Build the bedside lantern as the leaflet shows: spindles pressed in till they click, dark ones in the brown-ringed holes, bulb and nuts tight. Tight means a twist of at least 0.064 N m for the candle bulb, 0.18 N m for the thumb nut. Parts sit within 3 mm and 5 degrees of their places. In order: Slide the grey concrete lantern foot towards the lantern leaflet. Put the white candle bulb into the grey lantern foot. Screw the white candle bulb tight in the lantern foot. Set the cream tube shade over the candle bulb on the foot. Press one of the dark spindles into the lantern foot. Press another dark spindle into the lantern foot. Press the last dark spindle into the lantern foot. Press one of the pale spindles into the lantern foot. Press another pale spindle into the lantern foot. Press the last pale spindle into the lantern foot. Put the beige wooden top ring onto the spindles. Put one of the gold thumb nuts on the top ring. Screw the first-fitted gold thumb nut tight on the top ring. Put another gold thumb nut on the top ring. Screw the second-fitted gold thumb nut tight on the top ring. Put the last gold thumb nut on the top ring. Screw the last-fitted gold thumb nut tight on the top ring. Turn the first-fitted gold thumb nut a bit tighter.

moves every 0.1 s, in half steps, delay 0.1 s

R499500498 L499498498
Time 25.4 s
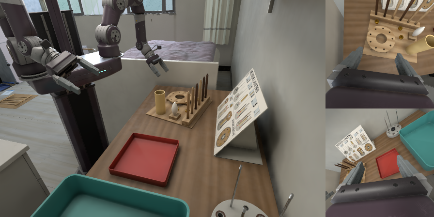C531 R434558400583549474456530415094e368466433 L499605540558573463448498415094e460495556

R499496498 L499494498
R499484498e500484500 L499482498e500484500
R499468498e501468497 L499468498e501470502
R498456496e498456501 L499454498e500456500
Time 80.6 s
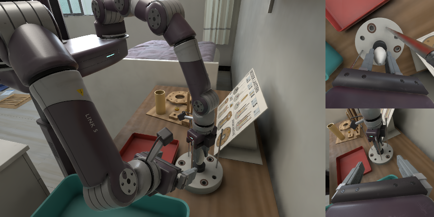C531 R505592335548557567581500442094e444508328 L528624371499600501583500556034e501510399

hold
hold
hold
hold
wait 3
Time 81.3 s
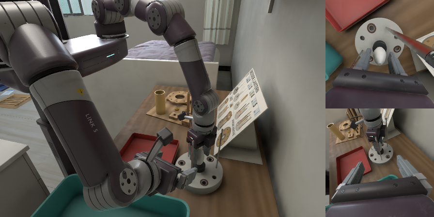C531 R505592335548557567581500442094e444508328 L528624371499600501583500556051e501510399

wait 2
L499472503
L499442503
L498416501
L494406507501496502500
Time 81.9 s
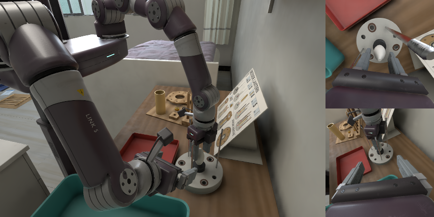C531 R505592335547557567581500442094e444508328 L528619371499600501583500556051e501504399

L481410529507474506500
L463424557511448510528
L451444579513434514500
L446460592513432518500
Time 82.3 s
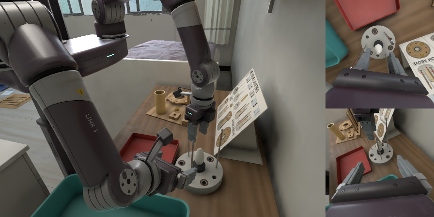C531 R505592335547557567582500442094e444508328 L524601377496600504571500571062e500485402

L448472600511432519500
L450480601508432521500
L454486604505430520500
L461492605505428520500
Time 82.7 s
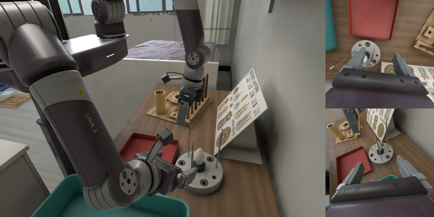C531 R505592335548557567582500442094e444508328 L514594396480598505528501596079e502475412

L468500606502426519500
L475506605498424519500
L482510602497422517500
L486512597496422515500
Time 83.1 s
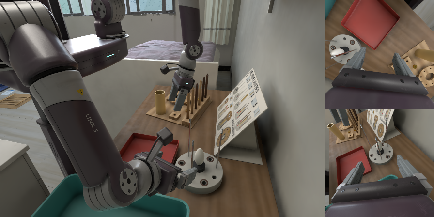C531 R505592335548557567581500442094e444508328 L507594418468594490474501597079e510473430

L489516594494424512500
L491518593494426510500
L492516590493428508500
L489516589492428506500
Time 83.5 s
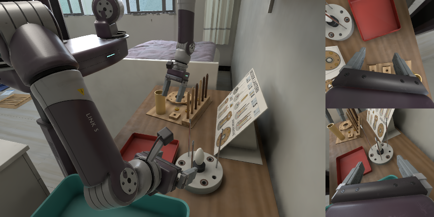C531 R505592335548557567581500442094e444508328 L505598438471590468426500567079e514477457

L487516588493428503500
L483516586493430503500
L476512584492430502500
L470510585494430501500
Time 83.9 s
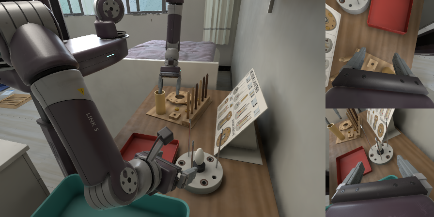C531 R505592335548557567581500442094e444508328 L503601457490586450402500520079e506482485

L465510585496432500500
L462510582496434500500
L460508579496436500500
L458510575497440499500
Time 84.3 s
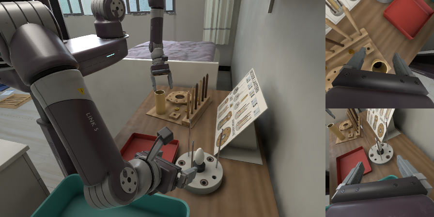C531 R505592335548557567581500442094e444508328 L497603475517583447405500470079e487486507

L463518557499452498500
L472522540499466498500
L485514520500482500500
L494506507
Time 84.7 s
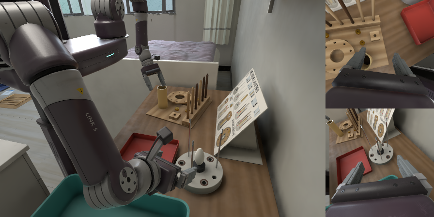C531 R505592335548557567581500442094e444508328 L489607487536581454422500438079e469491517

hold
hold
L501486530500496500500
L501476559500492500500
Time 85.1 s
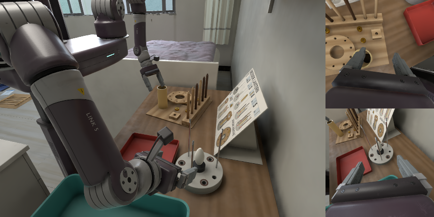C531 R505592335547557567581500442094e444508328 L489608488537582456423500436079e468492517

L503480572500492500500
L508492569
L513510547500502500500
L515524522500508500500
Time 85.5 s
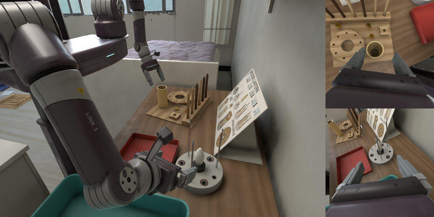C531 R505592335548557567581500442094e444508328 L490604502539582457426500432079e466488521

L509518505
L502506499502502499500
hold
hold
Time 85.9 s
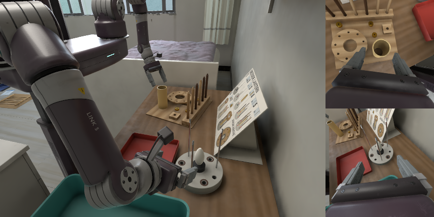C531 R505592335547557567581500442094e444508328 L493608505537582456424500435079e468492523

hold
hold
hold
hold
hold
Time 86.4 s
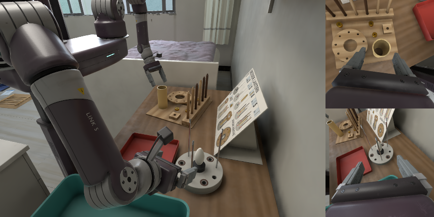C531 R505592335548557567581500442094e444508328 L493608505537582456424500435079e468492522

L510528480500500500495e520528506
L521558461
L521558461
L517538474500500500500
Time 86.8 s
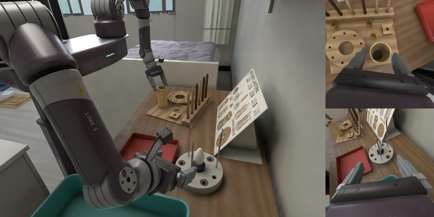C531 R505592335548557567581500442094e444508328 L496616500537582456424499435074e471498523

L507518486
hold
hold
L497498499500500500495
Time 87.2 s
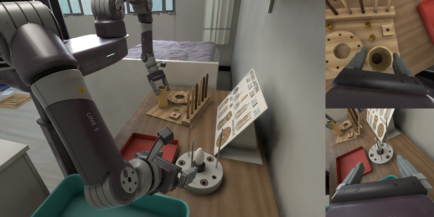C531 R505592335547557567581500442094e444508328 L497619497537582456424499435074e474503521

hold
hold
L497498499499500498495
hold
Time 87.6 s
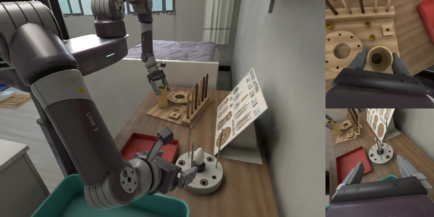C531 R505592335548557567581500442094e444508328 L497619497537582456424499435063e474503521

L498498501500500500495
hold
L497498499500500500495
hold
hold
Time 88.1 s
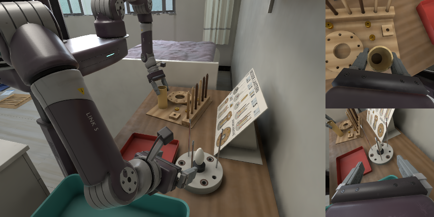C531 R505592335548557567581500442094e444508328 L497619497537581455424499435061e474504521

hold
L510476471502510499500
L523454441502520499500
L531452417500528500500
L534458404497534499500
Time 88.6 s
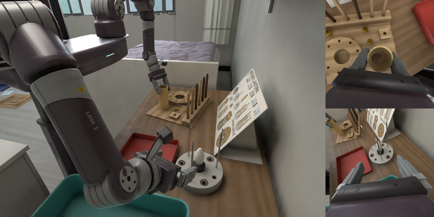C531 R505592336548557567581500442094e444508328 L500615492534582454419500441061e479499518

L534464400497538499500
L534468404497538499500
L534470404499538498500
L533468402499538498500
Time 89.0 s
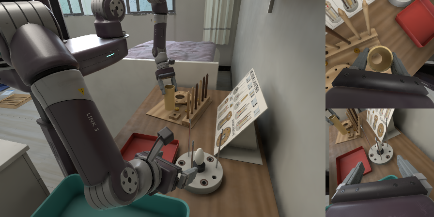C531 R505592335547557567581500442094e444508328 L507608471520582446407499464061e495491503

L534468400497538499500
L534468400497536499500
L537468401497534499500
L537466401497532499500
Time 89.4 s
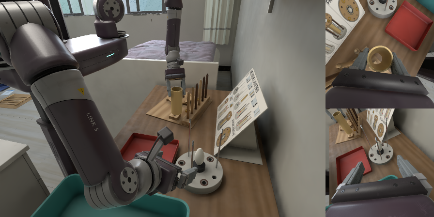C531 R505592335548557567581500442094e444508328 L515602450505582443400499491061e509486482

L537464401499528498500
L537464401499526498500
L534464400497524499500
L532464400497522499500
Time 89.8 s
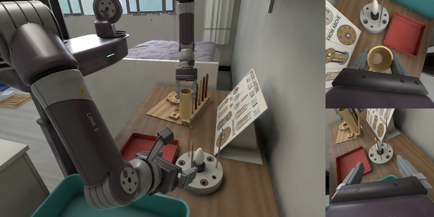C531 R505592335548557567581500442094e444508328 L523595429492582444401499513061e515480461

L532464400497522499500
L530466400497520499500
L525468395497520499500
L518468394499520498500
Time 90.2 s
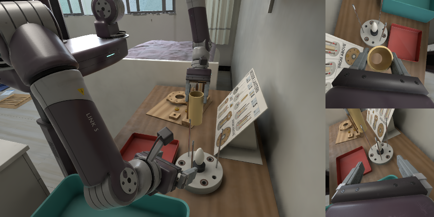C531 R505592335548557567581500442094e444508328 L530588407483582445404499529061e516476444

L508470395500520500500
L499474394497520499500
L485482399497520499500
L475492410497518499500
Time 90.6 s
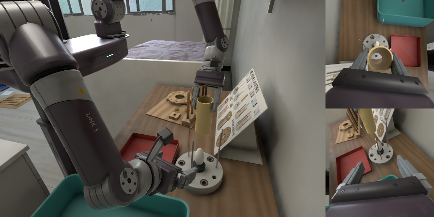C531 R505592335548557567581500442094e444508328 L532583385475582448410499543061e513476429

L472506431498516501500
L476518454500512500500
L484514476
hold
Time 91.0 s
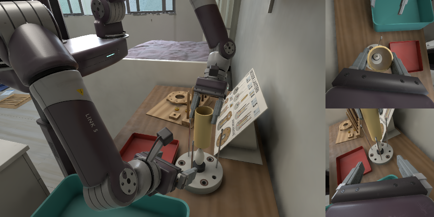C531 R505592335548557567581500442094e444508328 L527584369468582452416499554061e511481418

hold
hold
hold
hold
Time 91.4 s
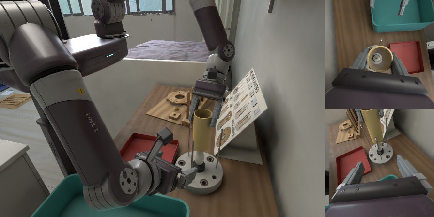C531 R505592335548557567581500442094e444508328 L526585368469582452416500554061e510481418

L499498503
hold
L499498503
L499498503
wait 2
L496510500498500501500
L495526498
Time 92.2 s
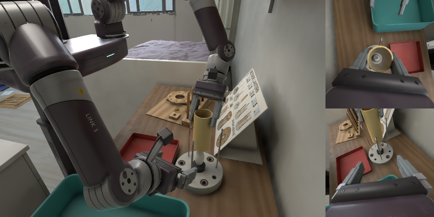C531 R505592335548557567581500442094e444508328 L527585368469582452416500554061e510481418

L496548500
L498566501500500500500
L498570501
L499564503
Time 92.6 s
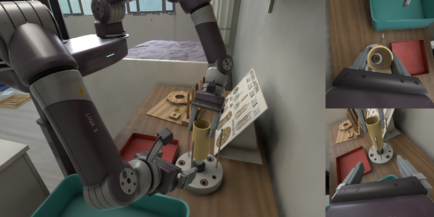C531 R505592335548557567581500442094e444508328 L526597368467581452416499555061e512490416

L497546504
L497526504
L499510503
L498502501500500500500
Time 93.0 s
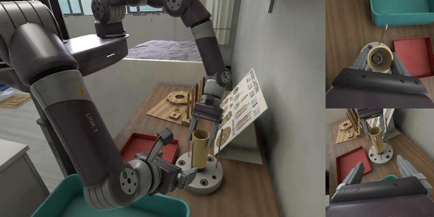C531 R505592335548557567581500442094e444508328 L526606368468581451416499554061e513500416

hold
hold
L499500503
L499504503
L499510503501500502500
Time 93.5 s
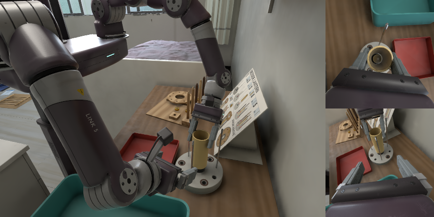C531 R505592335548557567581500442094e444508328 L526606368468581451416499554061e513501416

L498514501
L498518501
L499518503
L499516503
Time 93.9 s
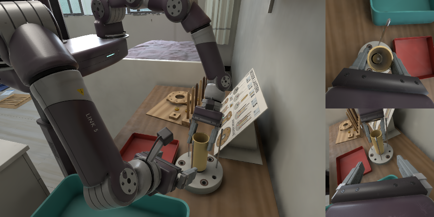C531 R505592335548557567581500442094e444508328 L526609368467581452416498555061e513504416

L499512503
L498506501
hold
hold
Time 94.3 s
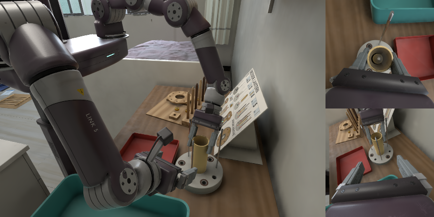C531 R505592335548557567581500442094e444508328 L526612368467581452416498554061e514507416

L498500501499500498510
L498500501500500500508
L496500502500500500500
hold
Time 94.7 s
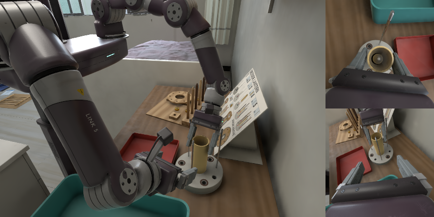C531 R505592335548557567581500442094e444508328 L526613368467581452416498554069e513507416

hold
L499496503
hold
hold
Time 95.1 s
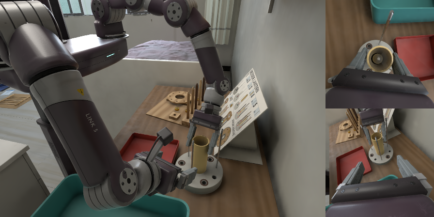C531 R505592335548557567581500442094e444508328 L526613368467581452416499554069e513507416

hold
L504472509
L514448524500498500500
L534452548498486501500
L551474571498474501495
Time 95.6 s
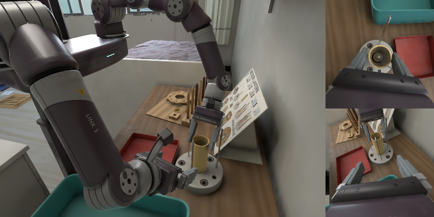C531 R505592335548557567581500442094e444508328 L528607370468581451416499554069e514502417

L559494587496466502500
L560504593496462502495
L554508596496462502500
L549502599496462502495
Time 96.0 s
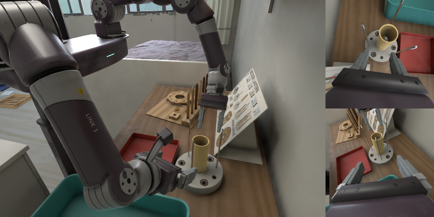C531 R505592335548557567581500442094e444508328 L540605387479580443406499533059e520499431

L541492600496462500500
L532482600496462500495
L521470601496462500500
L514460600497462499495
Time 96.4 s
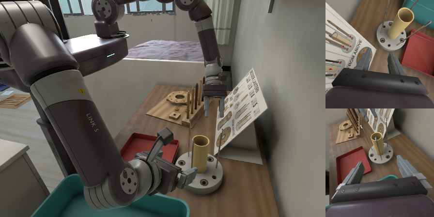C531 R505592335548557567581500442094e444508328 L549604408496577436400499505049e522497449

L504450598497462499500
L494446596496462500495
L488442592495464498500
L483442590495464498495
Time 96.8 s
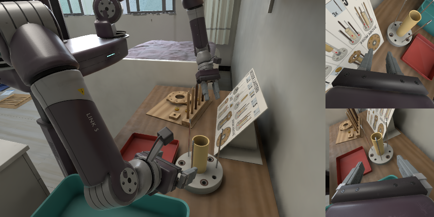C531 R505592335547557567582500442094e444508328 L551594430515575436403499476039e518486465

L479446587495462498500
L477452586495462498500
L473460584495464498500
L471472583496464497500
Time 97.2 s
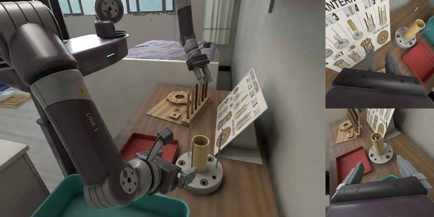C531 R505592335547557567582500442094e444508328 L547583449534572439413500450034e509475478

L468488582496462497500
L467502580496462497497
L470522576496462495500
L473540573497464495500
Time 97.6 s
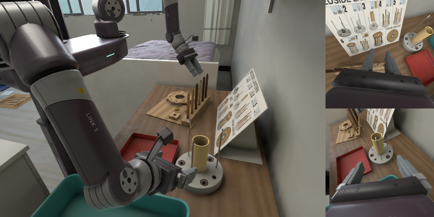C531 R505592335547557567581500442094e444508328 L541580467552569449430500428031e499473489

L481558562497466495500
L490568549498470496500
L504564527498480496500
L512550507500488496500
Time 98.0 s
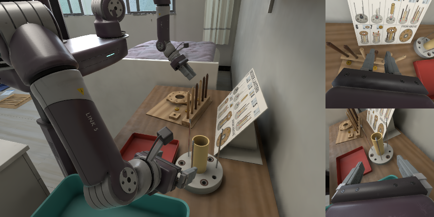C531 R505592335548557567581500442094e444508328 L538592480565565462450499414031e495485499

L510528498
hold
hold
hold
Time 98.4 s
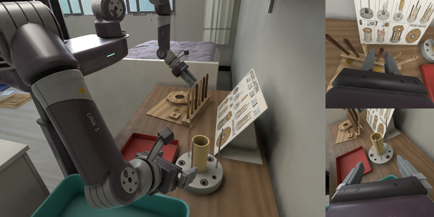C531 R506592335547557567581500442094e444508328 L540599481568564465454500411031e496493499

hold
hold
L499498498
hold
